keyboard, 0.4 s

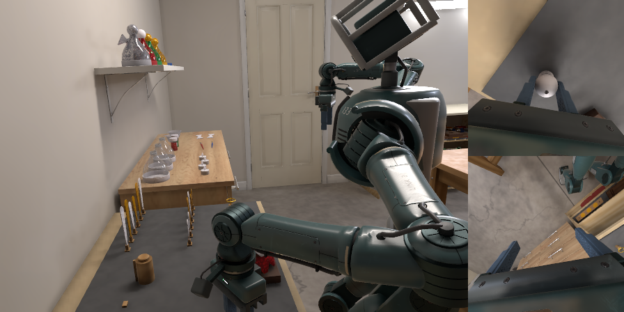R 362 238 1297, 0 100 0, -43 0 -90, 110. L -15 465 503, -1 100 0, -58 -1 82, 39. Base. Camera 1306, -1 26 96, 100 5 0

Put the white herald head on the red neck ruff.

L> d5 r69 w34 x7
